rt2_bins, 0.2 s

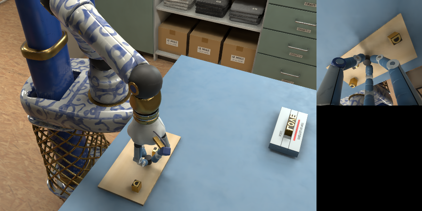R 316 -349 905, -1 0 -100, -96 -27 1, 17, tips 0 -19 147, 10 6 147, -17 10 147. Base. Camera 504 -903 1604, -21 72 -66, 96 27 0

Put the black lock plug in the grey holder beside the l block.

0 133 131 140 126 126 128 255 128 131 127 126 127 126 132 126 126 128 128 128
